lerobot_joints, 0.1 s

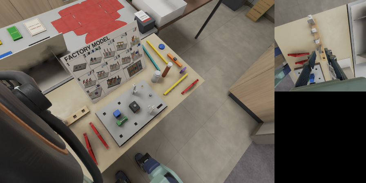R joints -1 40 15 98 -14 45 -67, 534 110 178, -1 0 -100, 100 0 -1, 38. Torso joints 454. Base. Camera 251 -55 741, 24 -32 -92, -63 -77 10
{"j1.pos": -1.0, "j2.pos": 39.6, "j3.pos": 15.2, "j4.pos": 97.9, "j5.pos": -13.6, "j6.pos": 44.7, "j7.pos": -67.2, "grip.pos": 27, "t1.pos": 454.5, "forward.pos": 0.0, "left.pos": 0.0, "turn_left.pos": 0.0}

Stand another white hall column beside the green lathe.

{"j1.pos": -0.8, "j2.pos": 39.4, "j3.pos": 15.2, "j4.pos": 98.3, "j5.pos": -13.6, "j6.pos": 44.2, "j7.pos": -67.3, "grip.pos": 27, "t1.pos": 454.5, "forward.pos": 0.0, "left.pos": -0.1, "turn_left.pos": 0.0}
